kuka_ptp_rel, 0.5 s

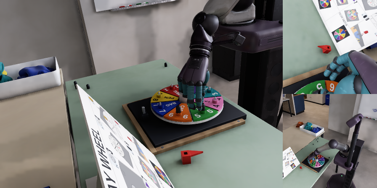R joints -77 50 -51 118 120 34 -101, 431 289 95, -1 0 -100, 77 64 -1, 24, tips 15 28 123, 24 67 125, 6 67 125, -10 40 66, -21 39 59. Torso joints 720. Base. Camera 758 813 448, -25 -86 -45, -93 34 -12

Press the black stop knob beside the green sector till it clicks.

PTP_REL {A1 -0.66, A2 -6.39, A3 -1.38, A4 0.44, A5 -8.60, A6 -2.88, A7 4.74}
GRIP(29.0)
SET_thumb({thumb_x 1.1, thumb_y -1.9, thumb_z -0.1})
